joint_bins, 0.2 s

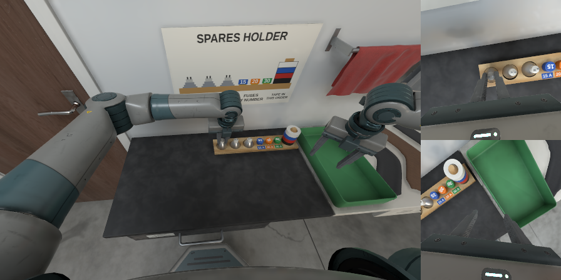R joints 111 82 -115 136 -100 85 -85, 417 -435 947, 11 -9 -99, -66 -75 0, 78. L joints 78 5 -91 95 63 -89 91, 593 -93 863, 26 0 -97, 1 -100 0, 21. Torso joints 702. Base. Head -4 50. Camera 132 -8 1423, 64 -4 -77, -7 -100 0

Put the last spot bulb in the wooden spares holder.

128 128 128 128 128 128 128 154 126 129 127 129 125 130 129 36 128 128 128 128 128 128
